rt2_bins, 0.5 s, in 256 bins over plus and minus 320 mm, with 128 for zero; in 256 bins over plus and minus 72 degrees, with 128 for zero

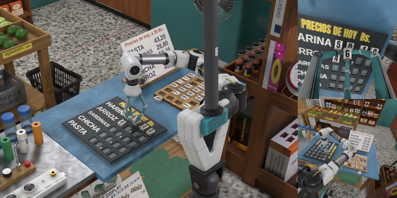R 507 -18 59, 0 0 -100, -95 31 0, 29, tips 0 -20 199, 18 11 199, -18 10 199. Base. Camera -830 1106 1383, 60 -56 -57, -67 -74 1

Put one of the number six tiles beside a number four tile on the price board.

0 127 137 124 128 128 117 235 128 128 128 128 128 128 128 128 128 128 128 128
